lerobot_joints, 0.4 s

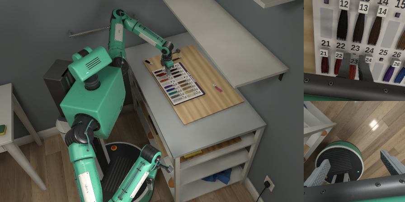R joints 47 51 -42 132 77 -116 67, 425 -254 104, 1 -1 -100, -1 -100 1, 110. L joints 51 115 -75 124 92 -65 50, 287 575 58, -1 0 -100, 63 -78 0, 17. Torso joints 547. Base. Camera 689 -875 1389, -24 64 -73, 96 28 -7
{"right_j1.pos": 46.6, "right_j2.pos": 51.2, "right_j3.pos": -41.6, "right_j4.pos": 131.9, "right_j5.pos": 76.8, "right_j6.pos": -115.6, "right_j7.pos": 66.9, "right_grip.pos": 100, "left_j1.pos": 51.4, "left_j2.pos": 115.0, "left_j3.pos": -74.7, "left_j4.pos": 124.5, "left_j5.pos": 91.7, "left_j6.pos": -64.8, "left_j7.pos": 50.0, "left_grip.pos": 16, "t1.pos": 546.7, "forward.pos": 0.0, "left.pos": 0.0, "turn_left.pos": 0.0}

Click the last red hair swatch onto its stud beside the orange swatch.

{"right_j1.pos": 46.6, "right_j2.pos": 51.2, "right_j3.pos": -41.6, "right_j4.pos": 131.9, "right_j5.pos": 76.8, "right_j6.pos": -115.6, "right_j7.pos": 66.9, "right_grip.pos": 100, "left_j1.pos": 51.1, "left_j2.pos": 115.5, "left_j3.pos": -75.4, "left_j4.pos": 125.4, "left_j5.pos": 91.4, "left_j6.pos": -64.0, "left_j7.pos": 50.4, "left_grip.pos": 0, "t1.pos": 546.7, "forward.pos": 0.0, "left.pos": 0.1, "turn_left.pos": 0.0}
